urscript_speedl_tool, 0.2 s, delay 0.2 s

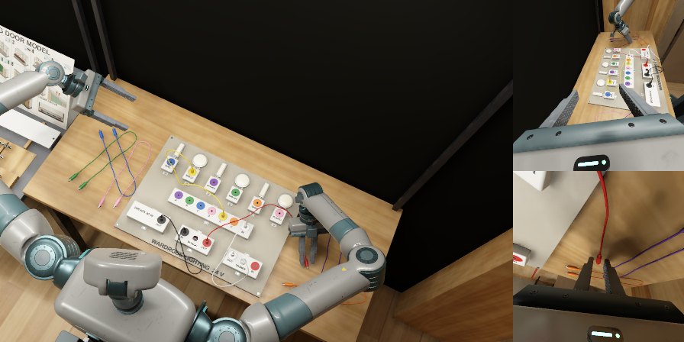R 357 1728 479, 9 80 -60, 99 0 15, 25. L -256 1474 872, 80 59 -10, -12 0 -99, 99. Base. Camera 1751, 10 90 42, 99 -11 0

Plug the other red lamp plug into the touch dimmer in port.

speedl(in_tool([0.000, 0.000, 0.000, 0.00, 0.00, 0.00]), a=5) # right
rq_move(255) # right
speedl(in_tool([0.000, 0.000, 0.000, 0.00, 0.00, 0.00]), a=5) # left
rq_move(57) # left
set_base([0.000, 0.000, 0.00])
